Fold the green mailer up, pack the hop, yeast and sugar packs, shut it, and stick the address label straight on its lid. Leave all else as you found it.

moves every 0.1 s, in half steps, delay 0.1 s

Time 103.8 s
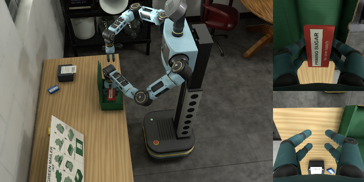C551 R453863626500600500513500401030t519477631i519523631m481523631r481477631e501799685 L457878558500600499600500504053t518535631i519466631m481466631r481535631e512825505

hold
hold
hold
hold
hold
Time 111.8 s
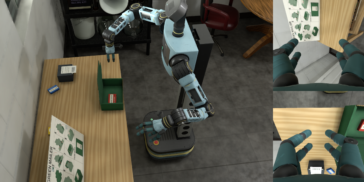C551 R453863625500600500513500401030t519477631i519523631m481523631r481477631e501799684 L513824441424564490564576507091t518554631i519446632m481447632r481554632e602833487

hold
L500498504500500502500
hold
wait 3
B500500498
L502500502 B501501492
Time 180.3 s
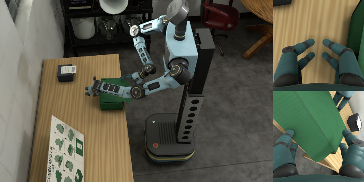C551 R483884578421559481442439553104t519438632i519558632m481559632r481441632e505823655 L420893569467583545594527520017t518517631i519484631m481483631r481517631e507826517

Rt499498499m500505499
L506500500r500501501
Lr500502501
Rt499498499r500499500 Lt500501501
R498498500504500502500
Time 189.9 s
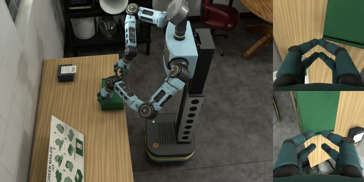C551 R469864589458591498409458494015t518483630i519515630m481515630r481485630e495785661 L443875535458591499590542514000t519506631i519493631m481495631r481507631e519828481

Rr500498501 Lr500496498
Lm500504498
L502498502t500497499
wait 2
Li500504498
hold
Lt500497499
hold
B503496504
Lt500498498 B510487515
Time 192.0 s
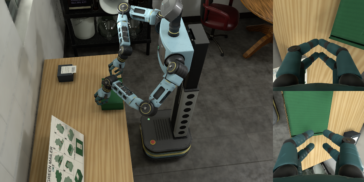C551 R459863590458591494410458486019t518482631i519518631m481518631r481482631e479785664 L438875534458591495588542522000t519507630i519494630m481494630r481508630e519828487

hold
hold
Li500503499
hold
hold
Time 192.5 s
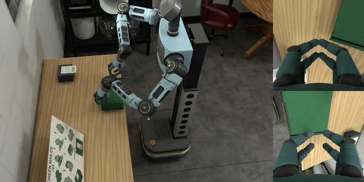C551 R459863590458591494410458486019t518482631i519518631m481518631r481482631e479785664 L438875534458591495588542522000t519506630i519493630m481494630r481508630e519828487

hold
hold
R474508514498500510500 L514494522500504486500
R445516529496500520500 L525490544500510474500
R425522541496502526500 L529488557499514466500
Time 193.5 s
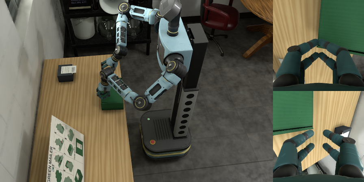C551 R440869599440580493421440489019t518482631i519518631m481518631r481482631e482789671 L445873547484599498598516512000t519506630i519493630m481494630r481508630e510827498

R433520537496500526500 L525490548503512470500
R429520539496502526500 L517494530
R425520539496502526500e506522506 L508496514
R425522537496502526500e504522502
R429520535496500526500 L504498500500500498500
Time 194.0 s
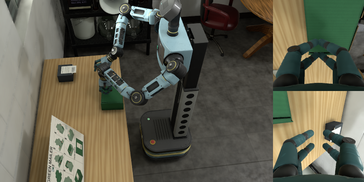C551 R425873607427568492432427491019t518482631i519518631m481518631r481482631e484793673 L449872554499600500600501506000t519506630i519493630m481494630r481508630e506826504

R433520533496500524500
R431520535496500526500
R427520537494500526500
R425522539495500528500e504538490
R423522539495500528500e502540482
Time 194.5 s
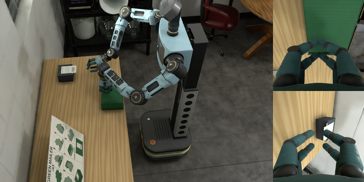C551 R410877615417555490446416493019t518482631i519518631m481518631r481482631e485800673 L449872554500600500600500506000t519506630i519493630m481494630r481508630e506825504

R419524542497500530500e499548472
R419524542497502528500e501552468
R443518531496500522500e499542472
R468510517e500526482
hold
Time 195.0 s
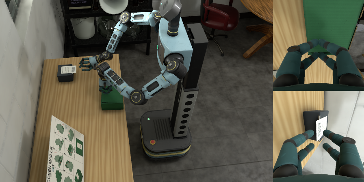C551 R395881623408539489461408496019t518482631i519518631m481518631r481482631e485808668 L449872554500600500600500506000t519506630i519493630m481494630r481508630e506826504

hold
Li500504499
hold
R502498500
R500500500m500499500r500501500
R484508496
R466518493500502500500t500501500i500499500
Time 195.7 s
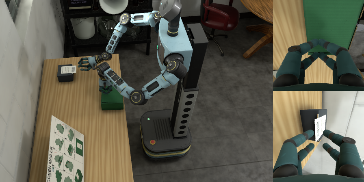C551 R394882623408537489463407496019t518482631i519518631m481518631r481482631e485809667 L449872554500600500600500506000t519506630i519494631m481494630r481508630e506826504

R458522491t500505498i500494498m500495498r500506498
R458520491t500501500i500500501m500501500r500501500
R462518493t500503499i500496499m500496499r500505499
R466514495t500499501i500502501m500502501r500499501
R478508496t500503499i500495498m500496499r500505498
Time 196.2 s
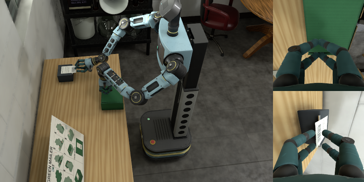C551 R385886622408537490463407496013t518485631i519515631m481515630r481486630e484814658 L449872554500600500600500506000t519506630i519494631m481494630r481508630e506826504

R490502498t500499501i500501501m500501501r500498501
hold
Rt500504501i500497501m500498501r500503501 Li500503498
R502498500m500496500
Rt500506500i500495500m500496500r500505500
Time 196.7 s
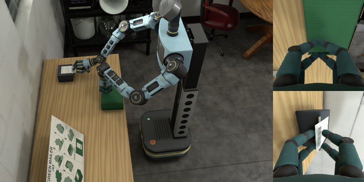C551 R383887622408537490463407496010t518487632i519514631m481514631r481487631e483815656 L449872554500600500600500506000t519506630i519493630m481494630r481508630e506826504

Rt500506499i500495500m500496500r500505500
Rt500506499i500495500m500496500r500505500
Ri500495500m500496500r500505500
Rt500503500i500499500m500496500
Rt500501500i500497499m500499500
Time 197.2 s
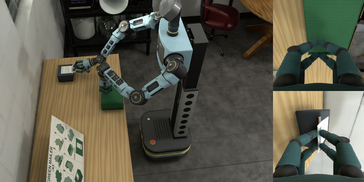C551 R383887622408537490463407496000t518494631i519509632m481509631r481494631e483815656 L449872554500600500600500506000t519506630i519493630m481494630r481508630e506826504

Rt500505498i500491496m500493497r500507497
Rt500509495i500485492m500487493r500513493
Rt500511494i500482491m500484492r500516491
hold
Rt500509495
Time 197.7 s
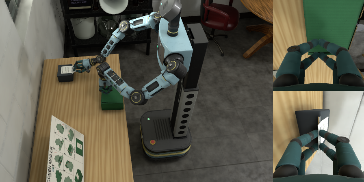C551 R383887621408537490463407496000t518495630i519508631m481508631r481495631e483815656 L449872554500600500600500506000t519506630i519493630m481494630r481508630e506826504

R506496500m500486493
R510488500
R514480500
R520472502
R524460502e495466530
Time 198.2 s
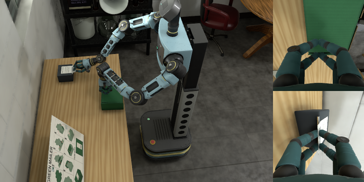C551 R384886621408537490463407496000t518496630i519507631m481508630r481496630e483813659 L449872554500600500600500506000t519506630i519493630m481494630r481508630e506826504

R524450504
R526442502
R534434501502500502500
R548432495506502508500
R568440489510504514500r500513493e505472532
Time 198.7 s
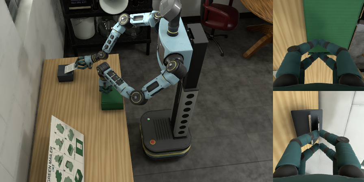C551 R389875622408537490463407496000t518496630i519507631m481508630r481496630e484805668 L449872554500600500600500506000t519506630i519493630m481494630r481508630e506826504

R582452484514508522500
R592462484518510526500
R594470490518510526500
R592472498516510524500e508510510
R584472508512510520500
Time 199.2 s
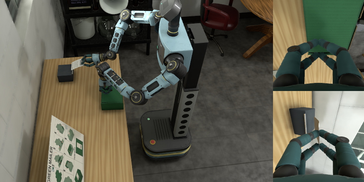C551 R405866620403525498476404487000t518496630i519507631m481508630r481496630e486803673 L449872554500600500600500506000t519506630i519493630m481494630r481508630e506825504

R578474515508508516500
R572474517504506512500
R570478519502506510500
R570480517e514498522
R570482513498504502500e512496520 Lr500497499
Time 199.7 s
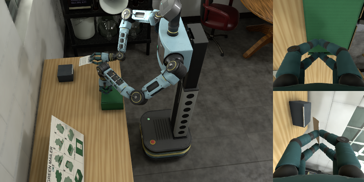C551 R420861623401516504484403484000t518496630i519507631m481508630r481496630e489804678 L449872554500600500600500506000t519506630i519493630m481494630r481508630e506825504

R572486503496504498500
R574490489494502494500
R575496473492500492500t500508496m500485492
R575500457490498490500
R571504445490498490500e490522474
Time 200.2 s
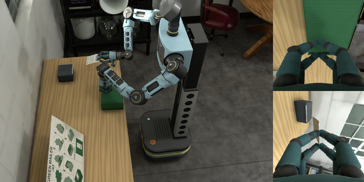C551 R435860622402519505480403487000t518496630i519507631m481507630r481496630e491804680 L449872554500600500600500506000t519506630i519493630m481494630r481508630e506826504

R565508439492498490500e483524462
R561512429492498490500e479530450
R564516413492496488500e479540436
R568518397492496488500e478548420
R570522385492494488500e482554406
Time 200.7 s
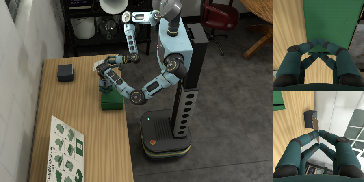C551 R447862607404527502473404493000t518495630i519507631m481507630r481496630e487811670 L449872554500600500600500506000t519506630i519493630m481494630r481508630e506826504

R570522379494494488500e488556398
R570524377494494488500e496556394
R568522381494494488500e504554396
R562522389494494488500e510548404
R550516411494496490500e513536424
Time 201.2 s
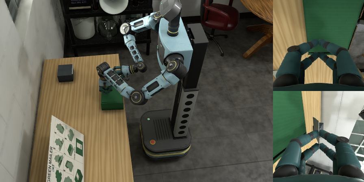C551 R461867583406534497466406496000t518495630i519507631m481507630r481496630e486822649 L449872554500600500600500506000t519506630i519493630m481494630r481508630e506826504

R531510445
hold
R506500494
hold
hold
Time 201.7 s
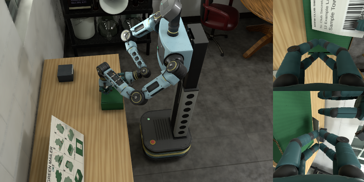C551 R465869574407537495463407498000t518495630i519507631m481507630r481496630e487825643 L449872554500600500600500506000t519506630i519493630m481494630r481508630e506825504

R502512502500496500500t500510495i500480488m500481489r500516491 L500500518
R504524504t500518489i500469478m500470479r500527481 L499502536
R506534504500496500500t500523485i500463471m500464472r500534474 L497502550
R510536506500496500500r500534473 L495502556
R512534504500498498500 L495504558
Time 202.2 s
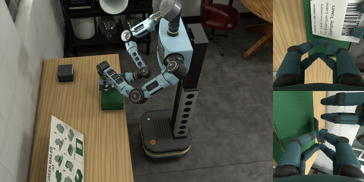C551 R466873574408538493463407497000t518496630i519506630m481506630r481496630e488827644 L448872560500600500600500506000t519506630i519493630m481494630r481508630e504825509

R514532502500498496500 L497504556
R514530502502500490500 L497510552
R514528502502500482500e502502504 L499520546
R510522500504500474500e496494510 L501536536
R506516500503500468500e492490516 L502550526
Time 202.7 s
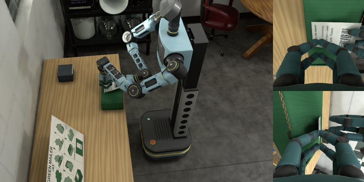C551 R468879575410543493457410497000t518496630i519506630m481506630r481496630e490828644 L447875570500600500600500506000t519506630i519493630m481494630r481508630e502825518

R504510500501500472500e494490516 L502550514
R504506500502500478500t500518490i500471480m500472481r500527482 L502542506
Rt500506497i500489495m500490495r500510495 L502534502
Rt500499500i500501500m500501500r500499500 L502530500
R502500500t500497500i500503500m500503500r500497500 L502520500
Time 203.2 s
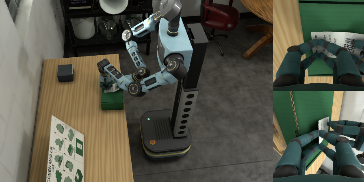C551 R469881575418557494443418495000t518496630i519507631m481507630r481496630e489827646 L447883573500600500600500506000t519506630i519493630m481494630r481508630e503826521

Rt500495500i500505500m500505500r500495500 Lt500493498i500510496m500510496r500490496
Rt500493500i500506500m500507500r500492500 Lt500483491i500525485m500524485r500475485
Rt500492501m500504501r500491500 Lt500475484i500536473m500535473r500464473
Rt501493501r500492500 Lt500474483i500536472m500535472r500464472
R502498500t501493501i500503500m500503501r500492500
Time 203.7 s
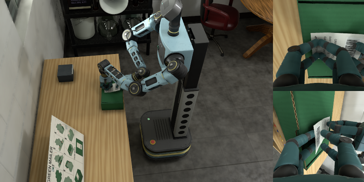C551 R469882575418557494443418495010t518487630i519513631m481514631r481487631e489827646 L447884573500600500600500506000t518505629i519495629m481496629r481506629e503826521

R504496500t501494500r500494500 Lt500475484
R504496500t500493500i500504500m500504500r500492500 Lm500535473
R506494500r500492500
R508494500t500494500i500505500m500505500r500490500 Lt500474484i500536473r500464473
R510494500
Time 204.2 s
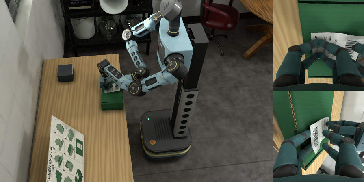C551 R468881575418557494443418495022t519479631i519517631m481517631r481481630e489827647 L447884573500600500600500506000t518505629i519496629m481497629r481506629e503826521

R512492500t500494500i500505500m500504500r500491500
R514492500i500503500m500503500r500492501
R518492502t500495500i500503500m500503500r500491501 Li500536472
R522494502i500502500
R524494502t500497500i500503500m500503500r500492500
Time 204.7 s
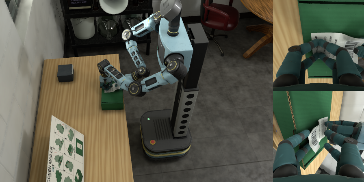C551 R469880575418557493444418495034t519473631i519523631m481523631r481474632e489827647 L447884573500600500600500506000t518505630i519496629m481497629r481506630e504826521

R526494502r500494499
R516496502t500501500m500502500 L502514498
Rt500503500r500498500 Lm500535472
hold
Rt500502500r500499500
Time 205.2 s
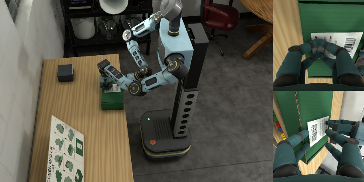C551 R473879575418557494443418495036t519473631i519525631m481525631r481471631e489827646 L447884573500600500600500506000t518505630i519496629m481497629r481506630e503826521

Rr500500501
Rr500501501
hold
Rr500502500
Rr500502500
R498500500r500502500
Rr500502500
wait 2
R520500502 L502504498
R538498503 L504492498
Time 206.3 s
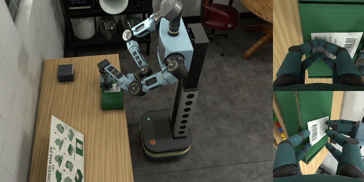C551 R473879575418557494443418495035t519474631i519525631m481525631r481474631e490828646 L447884573500600500600500506000t518505630i519496629m481497629r481506630e503826521

R548496511e506510496 L508482498
R546492525e504504508 L518476500r500464472
R541488553500500498500e501492538 L538476501
R532486583500500496500e499480570 L554484503
R514484612502500490500e498460606 L554498505
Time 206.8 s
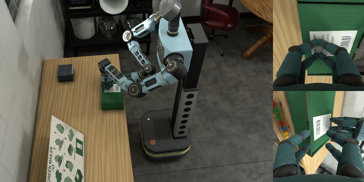C551 R481877580419558493442418495035t519474631i519525631m481525631r481474631e490828651 L451880573500600500600500506000t518504630i519495630m481497630r481506630e505828518

R496484628502502486500e502442632 L542512503
R479486636504504482500e513424646 L524524502
R469486639508506482500e527414646 L512530502t500477485i500534474m500532475r500467475
R457486635516516484500e530418619 L504526500t500483490i500526483m500525484r500475484
R446486629524522484500e532424597 Lt500489494i500518490m500516490r500483490
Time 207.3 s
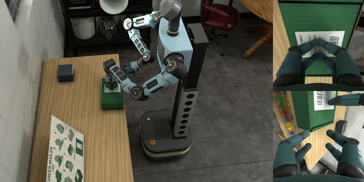C551 R479875606425566496434425494035t519474631i519525631m481525631r481474631e494814678 L457884574500600500600500506000t518504630i519495630m481497630r481506630e507831516

R430486619515512464500e554398609 L504502498t500488494i500518490m500517490
R422484603501498444500 L504492498t500478487i500531478m500530478r500470478
R437482571487492452500 L508482500t500474483i500536472m500535472r500464472
R463482539484492474500 L516474502i500536471e496494490
L536476501
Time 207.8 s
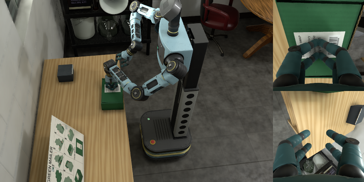C551 R466873628445584501416446493035t519474631i519525631m481525631r481474631e507796697 L457883574500600500600500506000t518504630i519495630m481497630r481506630e507831515

R496494504 L554484501
L552498501t500474483i500537471m500535472
L542510501
L524522502r500464472
L514530500
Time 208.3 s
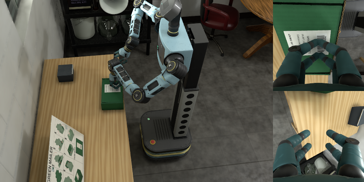C551 R465872629447585497416447494035t519474631i519525631m481525631r481474631e509795698 L465881574500600500600500506000t518504630i519495630m481497630r481506630e510833512

L506526498t500480488i500530479m500529480r500471480
L504516498t500486492i500522486m500521487r500479487
L502500498t500492496i500513493m500511493r500488493
L502488498t500491496i500514493m500513493r500487493
L502468494t500481489i500528482m500526482r500473482
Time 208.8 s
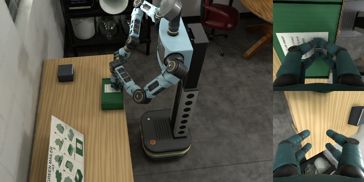C551 R465872629447584498416446494035t519474631i519525631m481525631r481474631e509795698 L466884574500600500600500506000t518505630i519495630m481496630r481507630e511834512

L502448490t500477485i500533475m500532476r500467476
L506440474t500483490i500526483m500524484r500475484
L509442456t500498498i500507496m500506496r500493496
L513448438t500508501i500493501m500492501r500506501
L513450428t500509501i500492501m500490501r500507501e505478434
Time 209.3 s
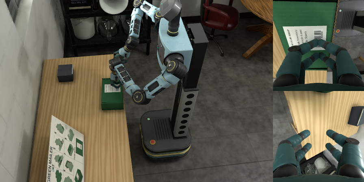C551 R465872629447584498416446494035t519474631i519525631m481525631r481474631e509795698 L467874570500600500600500506000t518506630i519494630m481495630r481507630e511832507

L515452422t500508501i500491501m500490501r500508501e501462422
L512450420t500506501i500492501m500492501r500507501e496446414
L514452420t500505500i500494500m500494500r500506500e498436412
L513454424i500496500m500496500r500504500e505442422
L511466444e505458446
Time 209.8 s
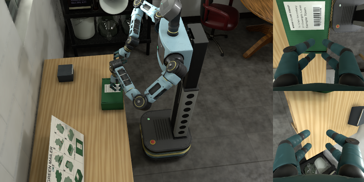C551 R465872629447584498416447494035t519474631i519525631m481525631r481474631e509795698 L469865555499600500600501506017t518517631i519483631m481483631r481517631e511823490

hold
hold
hold
hold
hold
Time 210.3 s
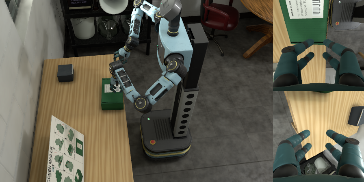C551 R465872629447584498416447494035t519474631i519525631m481525631r481474631e509795698 L470862549500600500600500506020t518518631i519482631m481482631r481518631e511820486

hold
hold
R504498498 L502500498
hold
R504498498
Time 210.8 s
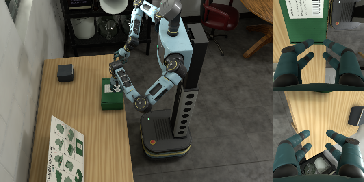C551 R465872629447584498416447494035t519474631i519525631m481525631r481474631e509795698 L470862549500600500600500506020t518518631i519482631m481482631r481518631e511820486

L502500498
hold
